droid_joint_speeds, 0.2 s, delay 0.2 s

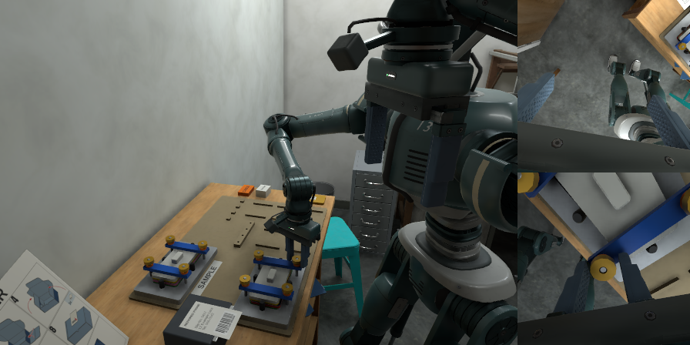R joints 76 36 -103 122 -111 78 -127, 327 -104 78, 0 0 -100, 59 -81 0, 35. L joints 151 60 -110 104 -52 115 -133, 331 301 495, 0 0 -100, 0 -100 0, 110. Torso joints 465. Base. Camera 549 628 649, -16 -91 -39, -98 18 -3

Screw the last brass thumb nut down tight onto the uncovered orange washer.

[0.07, -0.02, -0.09, 0.00, 0.02, -0.07, -0.03, 0.80, 0.00, 0.00, 0.00, 0.00, 0.00, 0.00, 0.00, 0.00, 0.002, 0.000, 0.000, 0.00]
